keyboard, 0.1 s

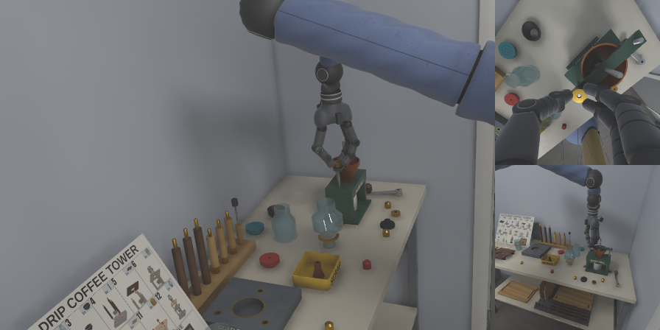R 182 632 1525, 1 100 0, 96 -1 28, 17, tips 0 -20 176, 15 19 178, -15 20 177. Base. Camera 1620, -5 37 93, 99 13 0

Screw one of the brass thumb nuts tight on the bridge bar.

> d1 f1 w1 e10 x15
